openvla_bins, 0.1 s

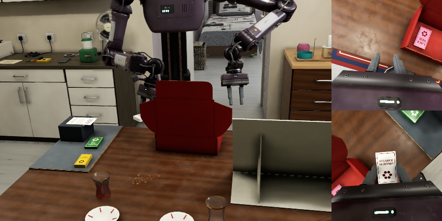R -90 16 1500, -23 96 14, -61 -25 75, 49. L 299 -36 1495, 6 99 -9, -100 6 0, 34. Base. Camera 658, -5 -93 -35

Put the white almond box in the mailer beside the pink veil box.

141 130 122 127 115 122 108 128 128 128 128 128 128 79 128 128 128
